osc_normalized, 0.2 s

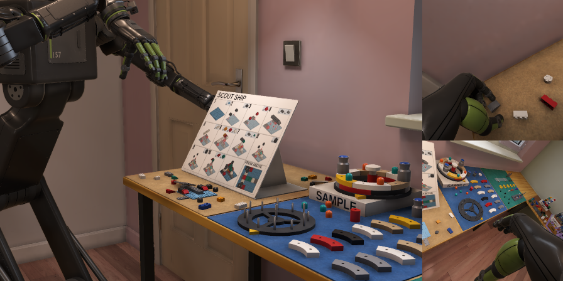R 492 -164 347, 0 0 -100, 100 0 0, 96, tips 15 -12 123, 21 106 124, 4 106 125, -13 107 122, -28 104 102. L 491 498 16, 23 -15 -96, -55 -84 0, 17, tips 15 -24 124, 15 -69 126, 6 -43 75, -10 -40 66, -22 -39 59. Base. Camera 1265 -1253 416, -47 87 -17, 88 47 -1

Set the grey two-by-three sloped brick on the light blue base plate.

[0.000, 0.000, 0.000, 0.000, 0.000, 0.000, -1.00, 0.000, 0.000, 0.000, 0.000, 0.000, 0.000, 0.000, 0.000, 0.000, 0.000, 0.000, 0.000, 0.000, 0.000, 0.000, 0.002, -0.021, -0.004, 0.000, 0.000, 0.000, 0.65, 0.000, 0.000, 0.000, 0.000, 0.000, 0.000, 0.000, 0.000, 0.000, 0.000, 0.000, 0.000, 0.000, 0.000, 0.000, 0.000, 0.000, 0.000]
